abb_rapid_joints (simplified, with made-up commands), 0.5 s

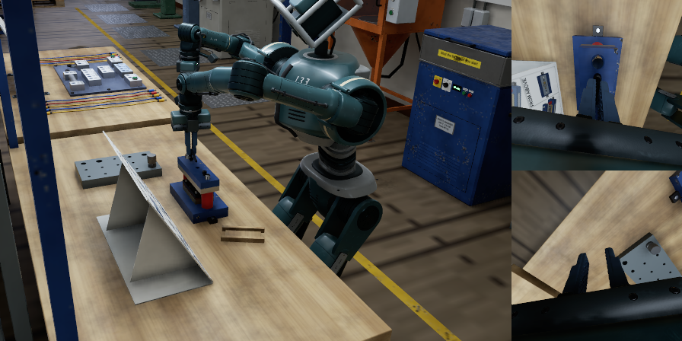R joints 101 95 -80 127 -78 108 -118, 288 -401 242, -1 0 -100, 49 87 0, 26. L joints 110 -7 -108 84 -66 72 -16, 386 -113 162, -1 -1 -100, -99 16 1, 5. Torso joints 379. Base. Camera 859 1292 809, -40 -81 -43, -90 43 4
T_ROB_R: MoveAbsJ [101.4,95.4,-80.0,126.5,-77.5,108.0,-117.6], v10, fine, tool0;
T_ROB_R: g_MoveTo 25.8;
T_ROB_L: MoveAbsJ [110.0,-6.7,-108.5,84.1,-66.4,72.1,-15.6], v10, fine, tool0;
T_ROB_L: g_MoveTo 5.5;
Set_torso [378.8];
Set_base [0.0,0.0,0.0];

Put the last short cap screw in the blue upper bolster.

T_ROB_L: MoveAbsJ [110.0,-7.1,-108.7,83.9,-66.6,72.2,-15.4], v10, fine, tool0;
T_ROB_L: g_MoveTo 19.5;
Set_base [0.0,0.1,0.0];
